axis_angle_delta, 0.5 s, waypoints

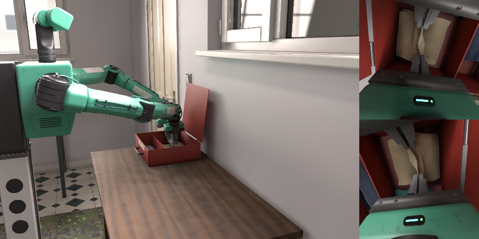R 692 205 56, 10 21 -97, 99 -1 10, 4. L 685 292 58, 11 -21 -97, -99 0 -11, 4. Base. Camera 126 -1501 618, 32 92 -23, 94 -33 -2

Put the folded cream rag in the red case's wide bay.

right position: -1.0 0.1 -1.5; rotation: 0.01 1.00 0.00 4.8; gripper: 0.1
left position: -1.1 -0.1 -1.6; rotation: 0.01 1.00 0.00 5.1; gripper: 0.0
base: 0.0 0.0 0.0
